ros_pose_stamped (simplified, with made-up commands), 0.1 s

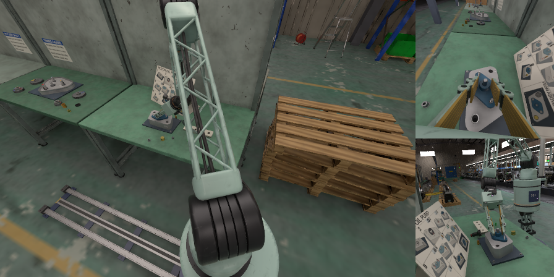R 712 -646 100, 75 -14 -64, -18 -98 0, 40. Base. Camera 11 135 859, 27 -64 -72, -92 -38 0
pose: {position: {x: 0.7116, y: -0.6463, z: 0.1003}, orientation: {x: 0.903, y: -0.083, z: 0.420, w: 0.040}}
gripper: {position: 0.0400}
base: {forward: 0.0000, left: 0.0000, turn_left: 0.000}

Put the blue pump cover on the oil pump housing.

pose: {position: {x: 0.7116, y: -0.6463, z: 0.1007}, orientation: {x: 0.903, y: -0.082, z: 0.420, w: 0.040}}
gripper: {position: 0.0461}
